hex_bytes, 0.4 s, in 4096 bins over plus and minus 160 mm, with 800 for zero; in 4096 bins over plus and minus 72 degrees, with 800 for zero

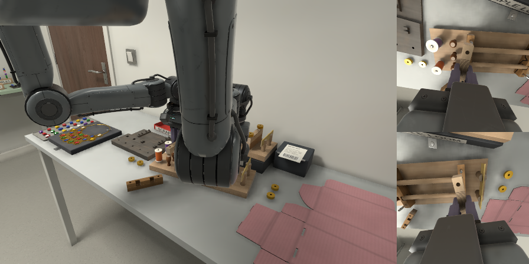R 114 391 653, 0 100 0, 95 0 -30, 17. L -72 390 746, 0 100 0, 84 0 -54, 17. Base. Camera 503, 0 42 91, 100 -1 0

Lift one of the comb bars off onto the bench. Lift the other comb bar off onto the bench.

4AA7AD7FD80580046DFFF55A4BE800808804B32FFE800800800
